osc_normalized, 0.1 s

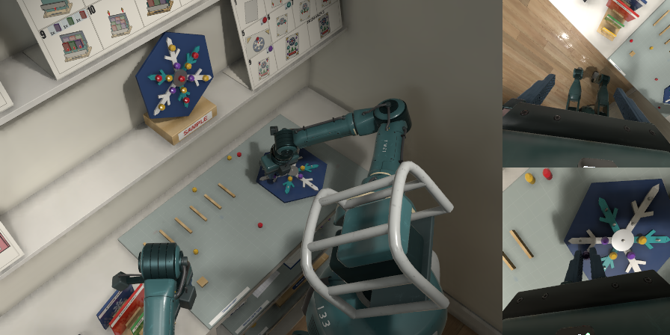R 355 -534 63, 19 -19 -96, -73 -68 -1, 14. L 401 115 388, 0 0 -100, 0 -100 0, 110. Base. Camera 139 481 1354, 18 -61 -77, -96 -27 -1

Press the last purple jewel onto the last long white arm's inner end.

[-0.065, -0.135, -0.003, 0.002, -0.002, -0.131, 1.00, 0.000, 0.000, 0.000, 0.000, 0.000, 0.000, -1.00, 0.000, 0.000, 0.000]
